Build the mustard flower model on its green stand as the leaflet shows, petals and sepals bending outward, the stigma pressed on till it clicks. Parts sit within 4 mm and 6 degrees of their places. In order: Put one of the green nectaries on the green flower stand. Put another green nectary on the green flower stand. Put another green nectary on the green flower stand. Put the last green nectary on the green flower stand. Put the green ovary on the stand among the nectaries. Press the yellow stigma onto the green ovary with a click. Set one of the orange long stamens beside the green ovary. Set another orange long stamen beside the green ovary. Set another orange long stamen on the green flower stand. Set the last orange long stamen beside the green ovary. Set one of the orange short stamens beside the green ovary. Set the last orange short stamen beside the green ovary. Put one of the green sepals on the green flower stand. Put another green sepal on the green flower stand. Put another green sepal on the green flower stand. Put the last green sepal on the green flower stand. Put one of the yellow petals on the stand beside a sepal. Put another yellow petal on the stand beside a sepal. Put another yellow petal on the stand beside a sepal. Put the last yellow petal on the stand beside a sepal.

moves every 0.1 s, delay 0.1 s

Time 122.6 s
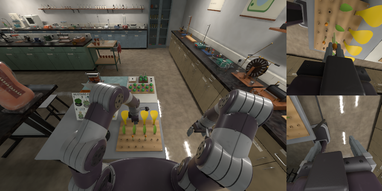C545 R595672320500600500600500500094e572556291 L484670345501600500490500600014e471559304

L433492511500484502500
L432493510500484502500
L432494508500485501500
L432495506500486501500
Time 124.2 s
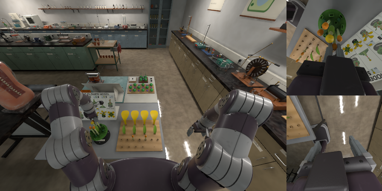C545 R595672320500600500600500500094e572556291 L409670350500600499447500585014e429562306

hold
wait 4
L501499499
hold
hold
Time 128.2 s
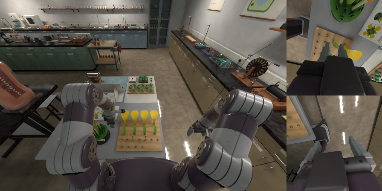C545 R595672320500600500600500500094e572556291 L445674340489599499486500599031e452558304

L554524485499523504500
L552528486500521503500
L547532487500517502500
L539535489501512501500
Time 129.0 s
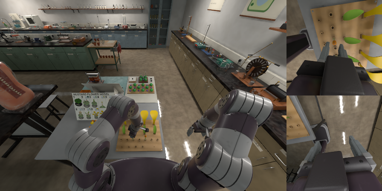C545 R595672321500600500600500500094e572556291 L479698331479598505531501595031e480576307

L500505499
hold
hold
hold
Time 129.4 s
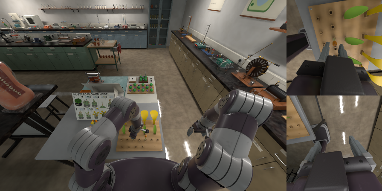C545 R595672320500600500600500500094e572556291 L480702331480598506531501595031e480579308

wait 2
L498499499
hold
L498500499
hold
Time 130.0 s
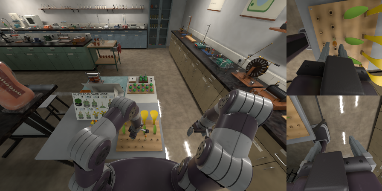C545 R595672320500600500600500500094e572556291 L480702331480598506531501595031e480579308

hold
L499499500
hold
hold
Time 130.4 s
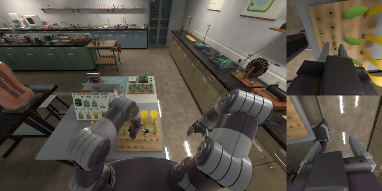C545 R595672321500600500600500500094e572556291 L479702331480598506531501595031e480579308

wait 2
L499510499
L499519500
L499518499
L499511499
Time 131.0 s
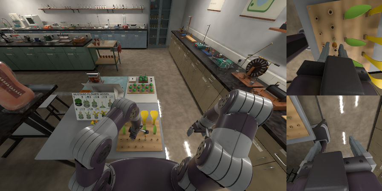C545 R595672321500600500600500500094e572556291 L479706332480598505531501595031e481583310

hold
hold
hold
hold
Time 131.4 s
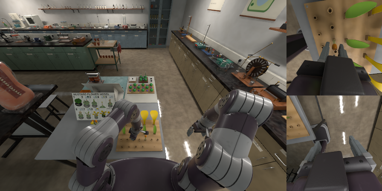C545 R595672320500600500600500500094e572556291 L479709331480598505531501595031e481586310

L499500500500500500480
hold
hold
hold
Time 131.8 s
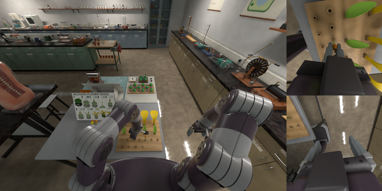C545 R595672321500600500600500500094e572556291 L479709332480598505531501595015e481586310

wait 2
L499497499500501499490
L499494499
L499491499500500500500
L499488499
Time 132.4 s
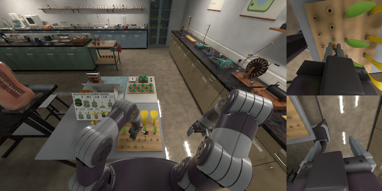C545 R595672320500600500600500500094e572556291 L479708331481598506532501595014e480585310

L499478498
L497466500500499500500
L489455501500497500500
L478449502500495500500
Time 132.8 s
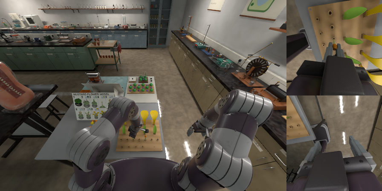C545 R595672320500600500600500500094e572556291 L479699331481598506531500595014e479576307

L466451503499493501500
Re500500499 L456458505499492501500e469467490
L448467507500492501500
L443474508500491501500
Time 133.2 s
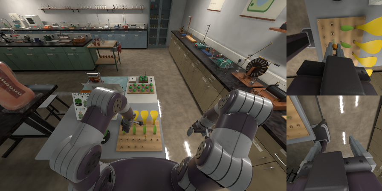C545 R595672321500600500600500500094e572557291 L464677334481598504521500598014e464558301

L440482509500491502500
L438488509500491502500
L437494508500492502500
L437500508500492502500
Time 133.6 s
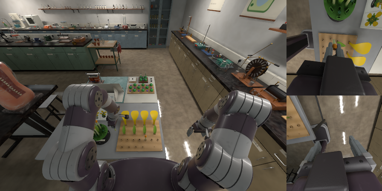C545 R595672321500600500600500500094e572557291 L442671338481598501509500600014e453556300

L441509507500494502500
L448516506501496501500
L464521504501498501500
L480521501
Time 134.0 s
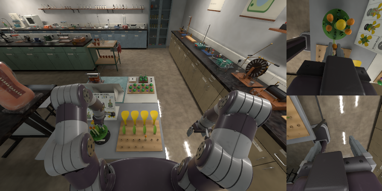C545 R595672321500600500600500500094e572557291 L418675341481598499501501600014e440560304

L491516500
L496510499
L499505498
hold
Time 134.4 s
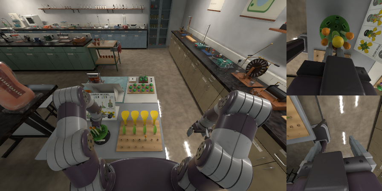C545 R595672320500600500600500500094e572557291 L412682342480598500500500600014e436566308

hold
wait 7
L501499500
hold
L500499499
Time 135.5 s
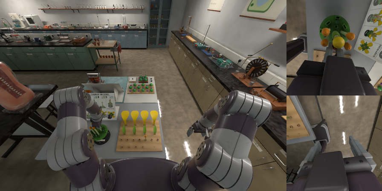C545 R595672320500600500600500500094e572557291 L413683342479598500500500600014e436566308

hold
hold
L500501499
L499502499
L499503499
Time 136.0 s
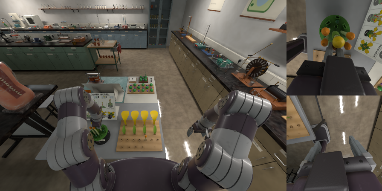C545 R595672320500600500600500500094e572557291 L413683342479598500500500600014e436566308

L500504499
L500505499
L500505499
L500505499
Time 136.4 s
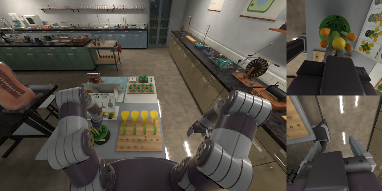C545 R595672321500600500600500500094e572557291 L412685342479598500500500600014e435568309

L500505499
L500505499
L500504499
hold
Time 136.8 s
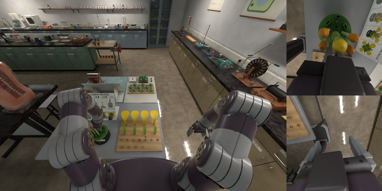C545 R595672320500600500600500500094e572557291 L412688342479598500500500600014e435570310

hold
L500500499500500500510
L500500499500500500507
hold
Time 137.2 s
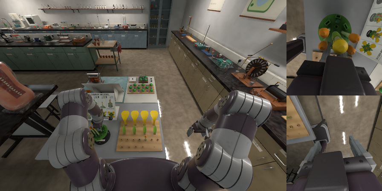C545 R595672321500600500600500500094e572557291 L412688342479598500500500600024e435570311

hold
L500499499
hold
hold
L502488499
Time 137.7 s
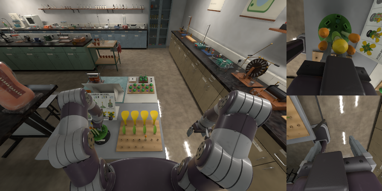C545 R595672320500600500600500500094e572557291 L412688342479598500500500600021e435570311

L506476499500501500500
L513462499499508499500
L520454499498517498500
L531458498497528497500
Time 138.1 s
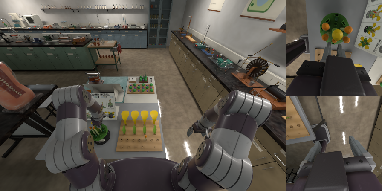C545 R595672320500600500600500500094e572557290 L416676342480598501508501600021e438563306

L540468497497538496500
L544480496496543496500
L545490496496544496503
L543498496497545496500
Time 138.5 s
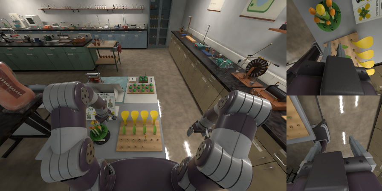C545 R595672321500600500600500500094e572557291 L433664341486599506560503580021e446552297

L541502496497545496500
L539505495498545497500
L538507495499545497504
L538509495499545497500
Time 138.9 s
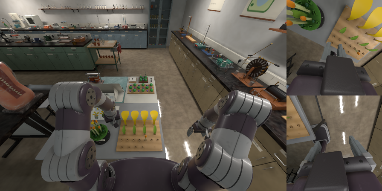C545 R595672321500600500600500500094e572557291 L452666339496600509598502518028e454550296

L537510494499546497500
L536512495500546497500
L536513495501545497503
L536515494501545497500
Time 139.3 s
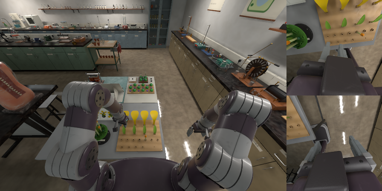C545 R595672321500600500600500500094e572557291 L466670338504600508592499460031e458552298

L536516494501545497500
L537518494502545496500
L538520494503545495500
L541523493503545495500
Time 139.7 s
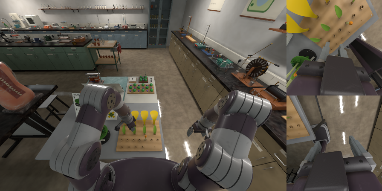C545 R595672321500600500600500500094e572557291 L482678335512599504548497412031e464558302

L543527493503544495500
L542532493502537496500
L539535494502528496500
L527533496501515497500
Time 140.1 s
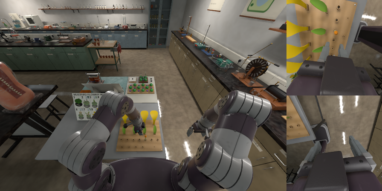C545 R595672321500600500600500500094e572557291 L499691333518598497491499400031e474570306

L513527497
L504518498
L500511499
L499505499
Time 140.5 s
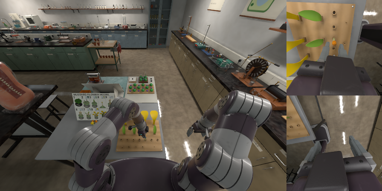C545 R595672320500600500600500500094e572557291 L505701332520598496483499401031e480581309

hold
L500500499
L499500499500501500500
hold
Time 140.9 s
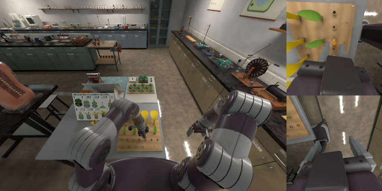C545 R595672320500600500600500500094e572557291 L505702332520598496483500401031e480582309

L499499499
hold
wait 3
L499510499e503508505
L500519499e504516507
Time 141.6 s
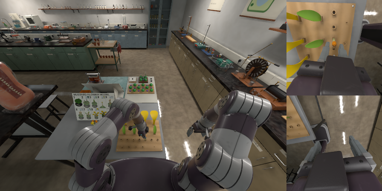C545 R595672320500600500600500500094e572557291 L505702332520598496483499402031e480582309

L500518499e504516506
L499510499
L499504499
hold
